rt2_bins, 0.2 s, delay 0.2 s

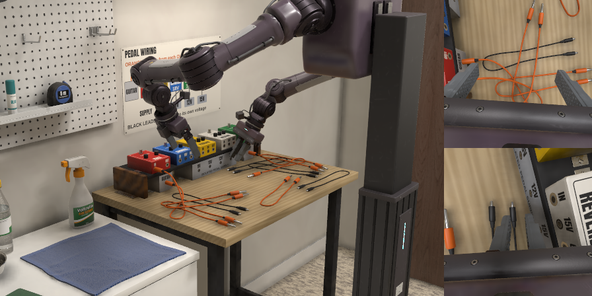R 540 -110 53, 31 39 -87, 95 -19 26, 20. L 444 266 184, -10 -46 -88, -98 21 0, 110. Base. Camera -833 1639 741, 61 -74 -28, -77 -64 1

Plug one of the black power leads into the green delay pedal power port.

0 128 129 119 126 129 128 209 128 128 128 128 128 128 1 128 128 128
